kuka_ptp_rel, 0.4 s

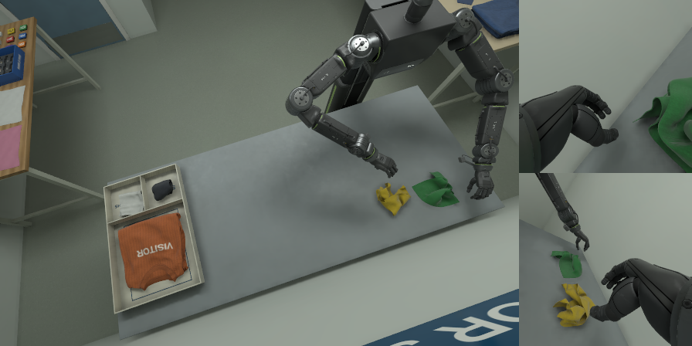R joints 75 70 -97 116 71 -14 5, 501 -180 201, 25 27 -93, 63 68 37, 41, tips 13 12 105, 18 65 105, 4 66 106, -10 66 102, -24 67 92. L joints 57 35 -85 57 -25 -4 101, 698 213 69, 43 -16 -89, -83 30 -46, 26, tips 13 -20 104, 18 -59 106, 4 -59 105, -11 -59 102, -23 -61 92. Torso joints 800. Base. Camera 731 -743 1187, -36 3 -93, 27 96 -7

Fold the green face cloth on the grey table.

R: PTP_REL {A1 -0.03, A2 0.00, A3 0.04, A4 0.04, A5 -0.14, A6 -0.04, A7 0.13}
R: GRIP(41.1)
L: PTP_REL {A1 -5.25, A2 -12.10, A3 18.90, A4 -18.88, A5 -6.11, A6 10.31, A7 -12.02}
L: GRIP(26.3)
